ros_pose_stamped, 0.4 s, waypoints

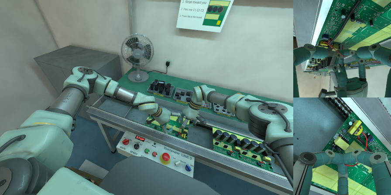R 546 -13 92, -28 8 -96, -19 97 13, 0, tips 0 -3 134, 5 5 134, -5 5 134. L 509 59 136, 30 -60 -74, 60 72 -34, 54, tips 0 36 137, 30 -18 137, -30 -18 137. Base. Head 22 42. Camera 105 76 684, 68 26 -68, 38 -93 3
right_pose: {position: {x: 0.5459, y: -0.0125, z: 0.0923}, orientation: {x: 0.102, y: -0.984, z: -0.053, w: 0.137}}
right_gripper: {position: 0.0000}
right_thumb: {thumb_x: 0.0000, thumb_y: -0.0034, thumb_z: 0.1337}
right_index: {index_x: 0.0052, index_y: 0.0046, index_z: 0.1336}
right_middle: {middle_x: -0.0049, middle_y: 0.0048, middle_z: 0.1343}
left_pose: {position: {x: 0.5087, y: 0.0588, z: 0.1360}, orientation: {x: 0.265, y: 0.896, z: -0.260, w: 0.245}}
left_gripper: {position: 0.0544}
left_thumb: {thumb_x: 0.0000, thumb_y: 0.0355, thumb_z: 0.1367}
left_index: {index_x: 0.0302, index_y: -0.0177, index_z: 0.1365}
left_middle: {middle_x: -0.0302, middle_y: -0.0177, middle_z: 0.1365}
base: {forward: 0.0000, left: 0.0000, turn_left: 0.000}
head: {pan: 0.385, tilt: 0.734}

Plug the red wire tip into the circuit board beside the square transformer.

right_pose: {position: {x: 0.5467, y: -0.0121, z: 0.0912}, orientation: {x: 0.102, y: -0.984, z: -0.052, w: 0.137}}
right_gripper: {position: 0.0373}
right_thumb: {thumb_x: 0.0000, thumb_y: 0.0226, thumb_z: 0.1067}
right_index: {index_x: -0.0253, index_y: -0.0148, index_z: 0.0922}
right_middle: {middle_x: 0.0260, middle_y: -0.0152, middle_z: 0.0917}
left_pose: {position: {x: 0.5081, y: 0.0587, z: 0.1356}, orientation: {x: 0.266, y: 0.896, z: -0.260, w: 0.244}}
left_gripper: {position: 0.0547}
left_thumb: {thumb_x: 0.0000, thumb_y: 0.0357, thumb_z: 0.1364}
left_index: {index_x: 0.0303, index_y: -0.0181, index_z: 0.1366}
left_middle: {middle_x: -0.0304, middle_y: -0.0180, middle_z: 0.1366}
base: {forward: 0.0000, left: -0.0001, turn_left: 0.000}
head: {pan: 0.384, tilt: 0.734}
